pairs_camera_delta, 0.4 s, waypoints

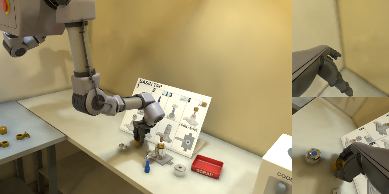R -32 214 1237, -9 93 36, -37 -36 86, 31, tips 15 24 124, 23 71 125, 5 70 125, -12 43 56, -28 40 51. L -409 -385 1600, 36 76 54, 29 45 -84, 96, tips 15 12 123, 26 -105 124, 5 -106 125, -16 -106 122, -40 -102 103. Base. Camera 671, 8 -93 -36

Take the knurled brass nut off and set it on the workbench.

R: position x=-1 y=+10 z=+4 rotation rx=+0.2 ry=+0.2 rz=-0.4 thumb thumb_x=+0 thumb_y=-1 thumb_z=+0 index index_x=+0 index_y=+1 index_z=+0 middle middle_x=+0 middle_y=+0 middle_z=-1 ring ring_x=+0 ring_y=+0 ring_z=+0 little little_x=+0 little_y=+0 little_z=+0 | L: position x=+0 y=+0 z=+0 | base forward=+0 left=+0 turn_left=+0.0
